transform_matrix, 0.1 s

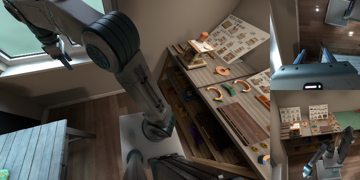R 414 422 1155, 0 0 -100, -97 -26 0, 63. Base. Camera -10 139 1493, 51 -9 -86, -17 -99 0
matrix: 0.256 -0.967 -0.003 0.414 -0.967 -0.256 -0.002 0.422 0.001 0.003 -1.000 1.155; gripper: 0.063
base: 0.000 0.000 0.000

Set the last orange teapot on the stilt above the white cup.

matrix: 0.256 -0.967 -0.003 0.414 -0.967 -0.256 0.000 0.421 0.000 0.003 -1.000 1.155
base: -0.021 -0.001 0.091
